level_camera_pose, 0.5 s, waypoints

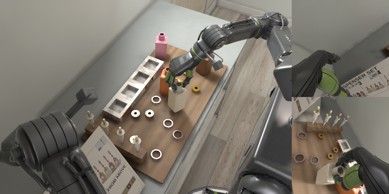R 119 756 661, 0 100 -1, -98 0 -18, 21, tips 15 30 124, 24 65 125, 6 66 125, -10 40 60, -21 39 54. L -214 508 244, 0 100 0, 86 0 -51, 96, tips 15 12 123, 21 -106 124, 4 -106 125, -13 -107 122, -28 -104 102. Base. Camera 920, -1 78 63, 100 1 0
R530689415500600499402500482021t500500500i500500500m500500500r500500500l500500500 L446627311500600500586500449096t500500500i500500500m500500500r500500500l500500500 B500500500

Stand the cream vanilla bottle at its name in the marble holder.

R501683423501600500410501543006t501514496i499492498m500493497r500501497l500501498
